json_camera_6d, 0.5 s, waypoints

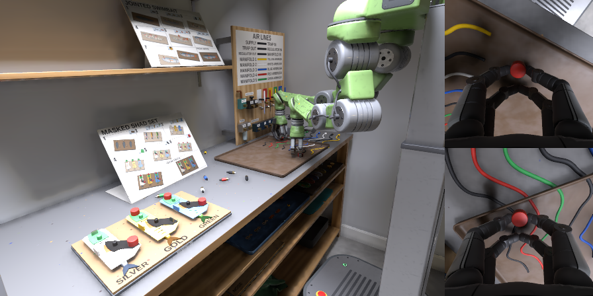R 363 -61 1550, 6 95 29, 49 23 -84, 19, tips 19 -16 145, 18 19 146, -18 6 142, -18 -6 142. L 382 28 1258, 7 95 29, -33 30 -90, 20, tips 18 16 147, 18 -20 146, -18 -6 142, -18 6 142. Base. Camera 439, -6 -95 -29
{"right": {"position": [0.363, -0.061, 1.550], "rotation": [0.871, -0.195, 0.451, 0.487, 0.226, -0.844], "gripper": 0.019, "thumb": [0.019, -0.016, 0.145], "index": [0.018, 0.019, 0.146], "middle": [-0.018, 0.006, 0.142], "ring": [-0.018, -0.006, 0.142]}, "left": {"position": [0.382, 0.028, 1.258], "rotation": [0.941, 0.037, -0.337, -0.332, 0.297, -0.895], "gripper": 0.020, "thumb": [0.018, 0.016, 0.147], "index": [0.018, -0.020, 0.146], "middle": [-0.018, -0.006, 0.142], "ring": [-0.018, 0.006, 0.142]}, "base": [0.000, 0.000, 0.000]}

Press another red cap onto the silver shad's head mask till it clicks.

{"right": {"position": [0.355, -0.089, 1.528], "rotation": [0.901, -0.178, 0.395, 0.429, 0.236, -0.872], "gripper": 0.004, "thumb": [0.019, -0.004, 0.141], "index": [0.018, 0.000, 0.139], "middle": [-0.018, 0.001, 0.140], "ring": [-0.018, -0.001, 0.140]}, "left": {"position": [0.367, -0.003, 1.246], "rotation": [0.941, 0.037, -0.337, -0.332, 0.297, -0.895], "gripper": 0.006, "thumb": [0.018, 0.003, 0.142], "index": [0.018, -0.001, 0.140], "middle": [-0.018, -0.003, 0.141], "ring": [-0.018, 0.002, 0.141]}, "base": [0.000, 0.000, 0.000]}
